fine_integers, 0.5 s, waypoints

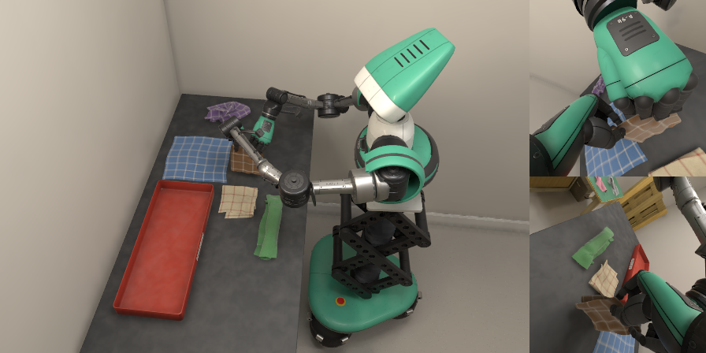R 482 -57 1001, 37 -1 -93, 0 100 -1, 0, tips 15 39 124, 16 56 124, 7 45 65, -10 42 58, -21 41 52. L 566 -61 1002, 10 2 -99, 0 100 2, 0, tips 16 -40 124, 17 -56 125, 7 -45 63, -10 -43 56, -22 -42 51. Base. Camera 299 1194 2229, 8 -67 -74, -99 -12 0
48226,-5679,100097,-36,27635,-177,0,1494,3922,12364,1622,5565,12450,677,4456,6505,-1026,4237,5764,-2138,4111,5229,56628,-6086,100245,-52,30411,291,0,1554,-4009,12381,1674,-5629,12497,685,-4501,6273,-1035,-4268,5603,-2163,-4188,5080,0,0,0

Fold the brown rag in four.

48955,-1382,101167,-38,27546,-150,0,1599,4282,12234,1685,5238,12319,673,4459,6461,-1048,4266,5694,-2138,4178,5186,57441,-1789,101252,-32,30448,326,0,1645,-5230,11958,1859,-4349,11994,683,-4505,6267,-1059,-4267,5629,-2122,-4151,5135,-8,20,-1
